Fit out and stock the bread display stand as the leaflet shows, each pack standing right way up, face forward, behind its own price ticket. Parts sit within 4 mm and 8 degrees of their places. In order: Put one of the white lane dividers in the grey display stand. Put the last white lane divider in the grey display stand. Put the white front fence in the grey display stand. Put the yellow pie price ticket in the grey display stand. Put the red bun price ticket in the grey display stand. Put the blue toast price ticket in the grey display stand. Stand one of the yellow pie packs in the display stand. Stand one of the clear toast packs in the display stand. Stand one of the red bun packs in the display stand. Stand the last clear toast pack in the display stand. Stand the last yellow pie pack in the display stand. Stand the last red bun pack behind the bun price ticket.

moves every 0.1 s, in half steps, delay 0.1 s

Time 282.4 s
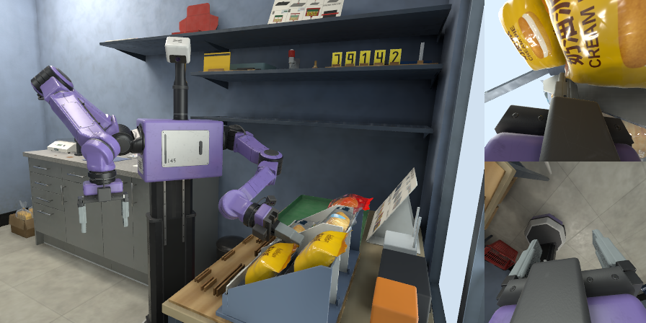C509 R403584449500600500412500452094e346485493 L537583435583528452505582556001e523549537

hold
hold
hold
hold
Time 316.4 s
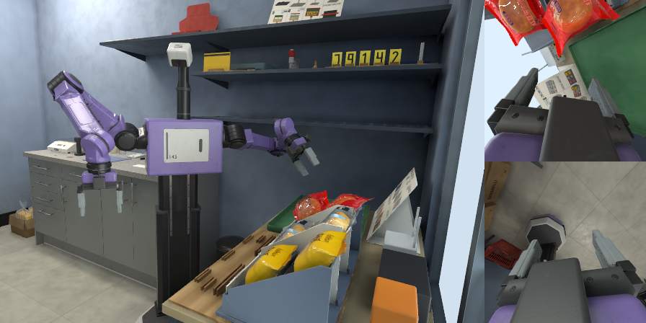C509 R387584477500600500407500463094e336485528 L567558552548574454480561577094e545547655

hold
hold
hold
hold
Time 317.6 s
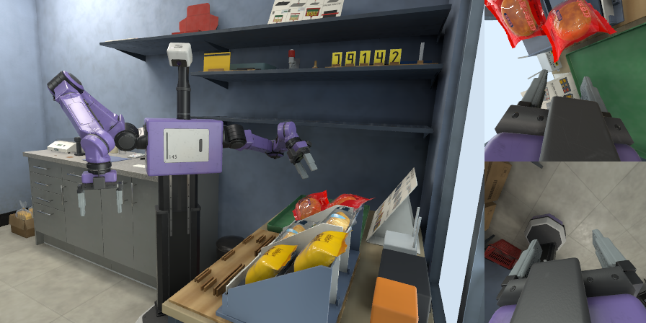C509 R387584477500600500407500463094e336485528 L566563551539575446469566569062e542551658

L492544492467496537500
L490544492467496537500
L490542494467496539500
L490542494467496539500
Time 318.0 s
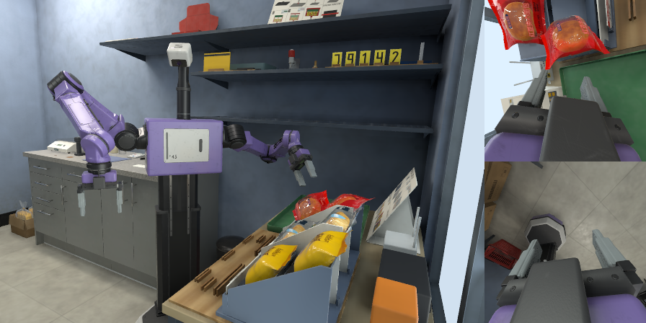C509 R387584477500600500407500463094e336485528 L565570550525570433454569556062e534559663

L492542492467496539500
L492542490469496537500e458520519
L494542482473496531500e478498516
L495542474479496524500e498484510
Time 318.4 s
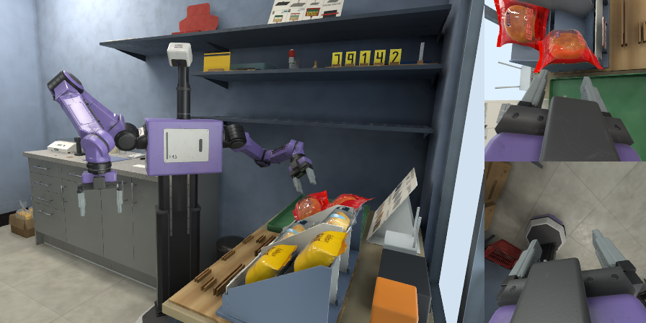C509 R387584477500600500407500463094e336485528 L563577548512561422438566542062e526565666

L499538468486498516500e516486498
L501532464
L503524466
L503518470
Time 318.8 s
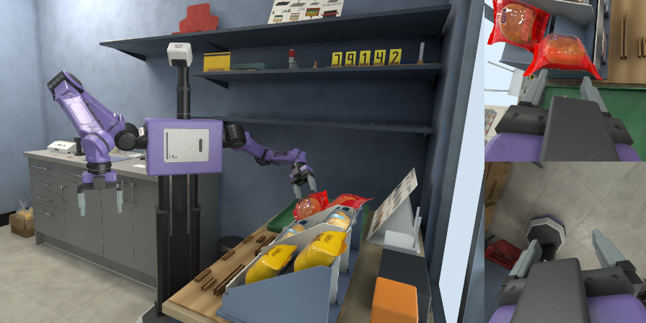C509 R387584477500600500407500463094e336485528 L563583543507556417432563537062e527563666

L502510480
L502506490
hold
hold
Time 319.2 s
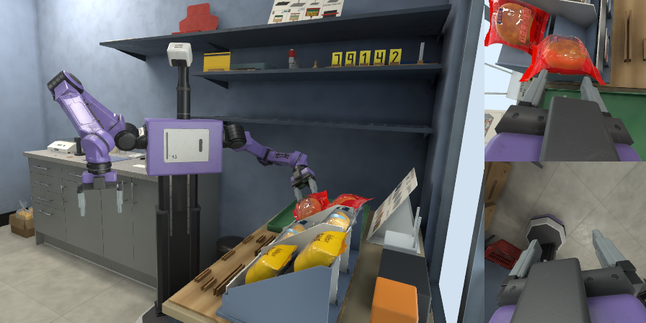C509 R387584477500600500407500463094e336485528 L564585540507556417431563537062e531562664

hold
L500500498
L500502494
L500504490
L502506486
L502506486
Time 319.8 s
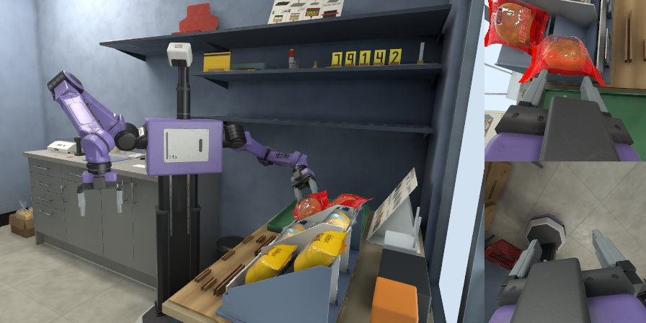C509 R387584477500600500407500463094e336485528 L564585539507556417432563537062e532562663

L502506486
L502506486
L504506486
L504506486
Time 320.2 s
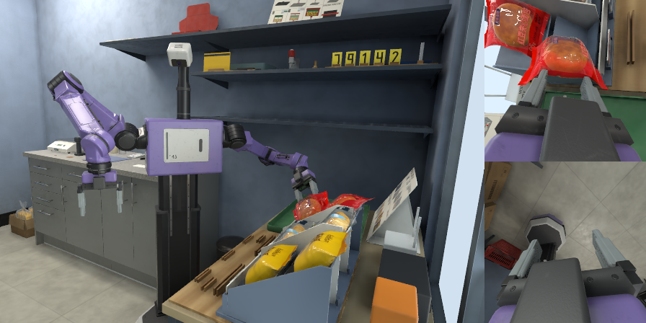C509 R387584477500600500407500463094e336485528 L564586537507556417432563537062e534561662

L504506486
L504504486
L504504486
L504504486
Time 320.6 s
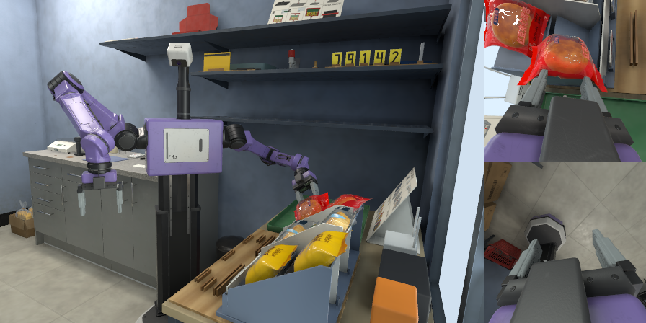C509 R387584477500600500407500463094e336485528 L565587534507556417432563537062e536561660

L504506484
L504506484
L504506484e510502488
L504506486
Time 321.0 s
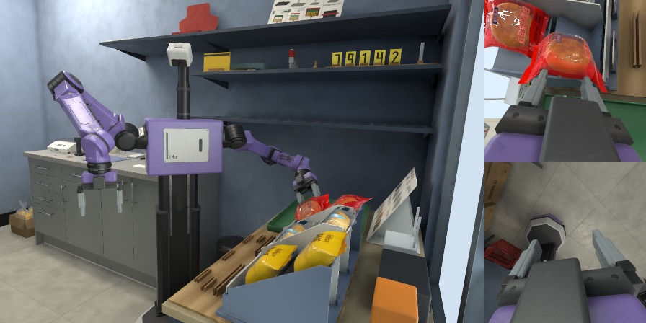C509 R387584477500600500407500463094e336485528 L565588532507556417432563537062e538560658

L504506486
L504506486
L502506484
L502506484
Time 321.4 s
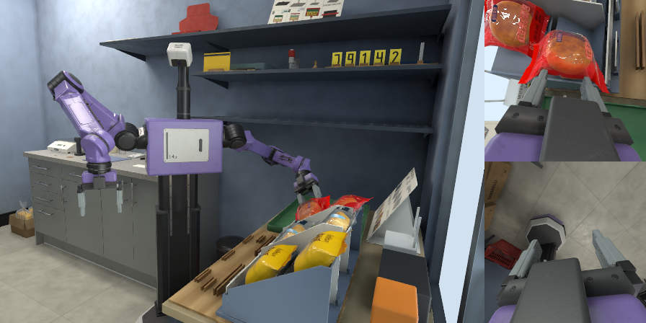C509 R387584477500600500407500463094e336485528 L566589530507556417432563537062e539560656

L502506482
L500506484
L500506484
L500504484
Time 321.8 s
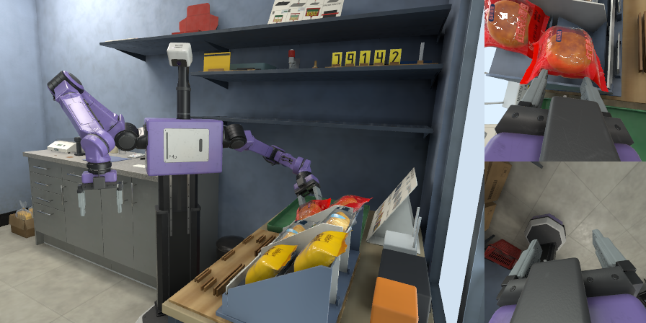C509 R387584477500600500407500463094e336485528 L566590528507556417431563537062e542559654

L500506484
L500506484
L500506484
L500506484
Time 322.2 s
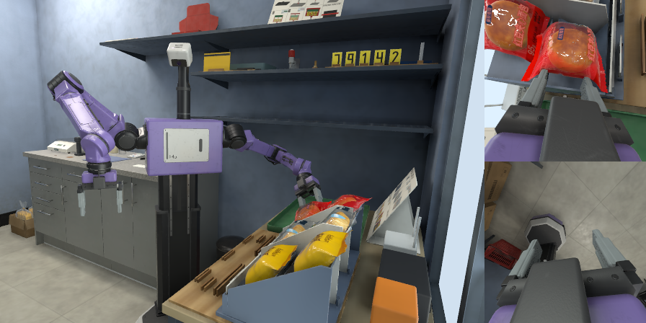C509 R387584477500600500407500463094e336485528 L566591525507556417432563537062e544557652

L500504486
L500506486
L500504486
L500504488
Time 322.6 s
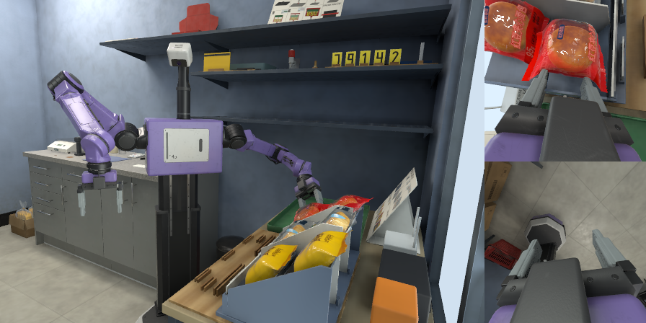C509 R387584477500600500407500463094e336485528 L566591523507556417432563537062e545556650

hold
hold
hold
hold
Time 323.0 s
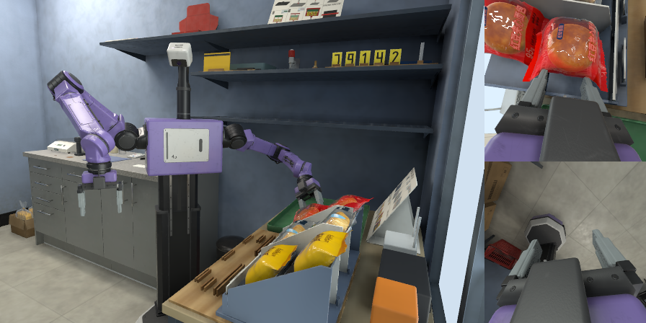C509 R387584477500600500407500463094e336485528 L565592521507556417432563537062e547555649

hold
L500496510
L500492520
L501488530
L501486534
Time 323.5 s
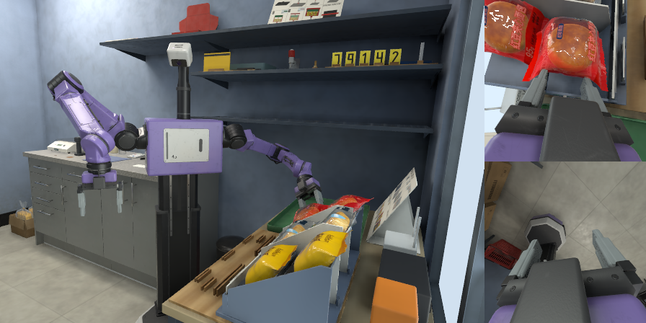C509 R387584477500600500407500463094e336485528 L566591523507556417431563537062e545556651

L499486538
L499484540e465522531
L499478546
L499472554
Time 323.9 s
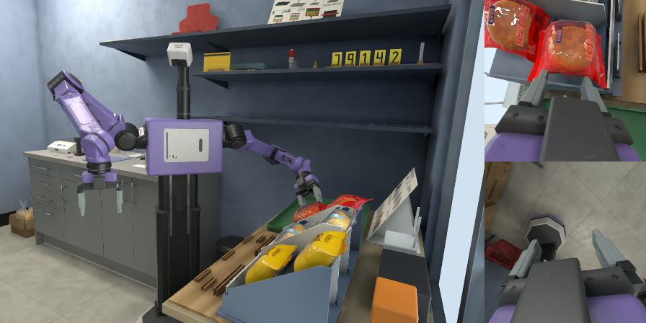C509 R387584477500600500407500463094e336485528 L566589529507556417432563537062e541558656

L497466558
L499460560
L501450560
L503442560e461508531
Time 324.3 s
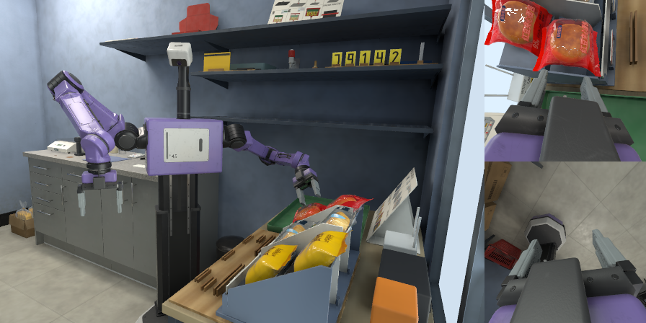C509 R387584477500600500407500463094e336485527 L565584538507556417432563537062e533561662

L505440554500500500500
L505448544
L503464528
hold
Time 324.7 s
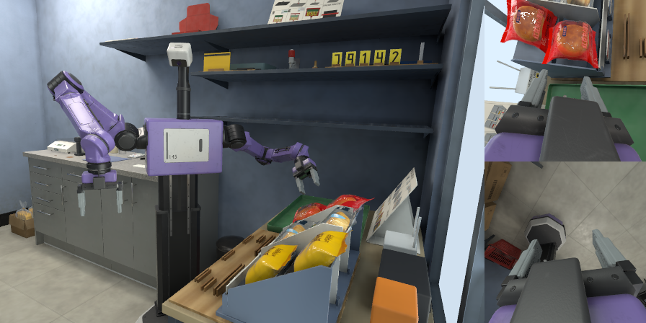C509 R387584477500600500407500463094e336485528 L566575547508556417432563536062e527562667

hold
hold
hold
L500498500
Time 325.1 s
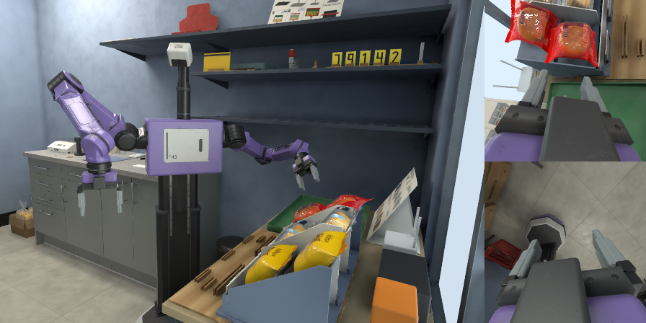C509 R387584477500600500407500463094e336485528 L566573549507556417432563536062e527562668

L500502496504496498460
L500508490512492496460
L498518482520484494460
L493526474530480491476
L491532470536474491500
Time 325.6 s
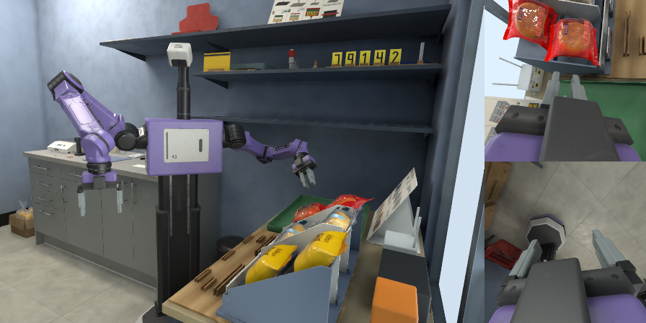C509 R387584477500600500407500463094e336485528 L566574548512560421431562537021e529559667

L491532468540472489500
L493532468540470487500
L493530468540470487500
L493530468540470487500
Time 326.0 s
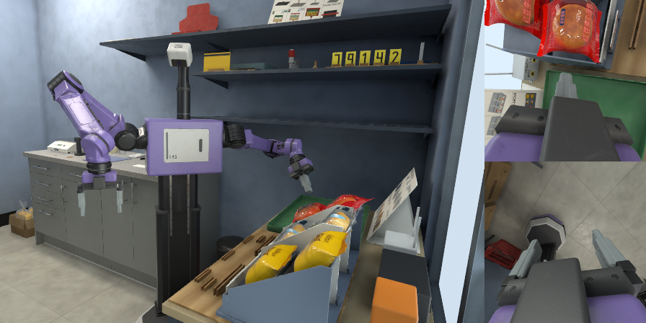C509 R387584477500600500407500463094e336485528 L565579542526574438429558540000e541549659

L491528468540470487500
L493530470538472489500
L495532470534474489500
L501538472528480491500
